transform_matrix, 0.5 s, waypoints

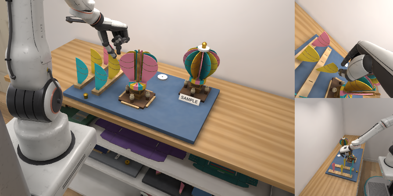R 625 6 1051, 4 -25 -97, 97 -21 9, 2, tips 21 49 176, 22 84 178, 9 62 105, -14 57 94, -31 56 85. Base. Camera -405 -441 1613, 78 21 -59, 30 -95 5
matrix: 0.229 0.973 0.038 0.625 0.944 -0.212 -0.251 0.006 -0.237 0.093 -0.967 1.051; gripper: 0.002; thumb: 0.021 0.049 0.176; index: 0.022 0.084 0.178; middle: 0.009 0.062 0.105; ring: -0.014 0.057 0.094; little: -0.031 0.056 0.085
base: 0.000 0.000 0.000

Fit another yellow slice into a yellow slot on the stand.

matrix: 0.230 0.972 0.037 0.625 0.944 -0.214 -0.252 0.007 -0.237 0.093 -0.967 1.044; gripper: 0.003; thumb: 0.022 0.049 0.176; index: 0.023 0.084 0.178; little: -0.030 0.056 0.084
